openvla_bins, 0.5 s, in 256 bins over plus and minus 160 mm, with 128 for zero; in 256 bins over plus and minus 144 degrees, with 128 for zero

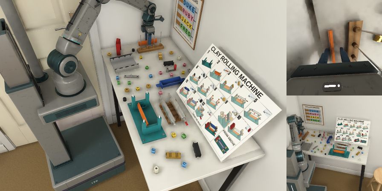R 33 -364 1428, 0 70 72, 32 68 -66, 37. Camera 796, 0 -70 -72

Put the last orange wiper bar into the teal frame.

128 133 134 128 128 128 86
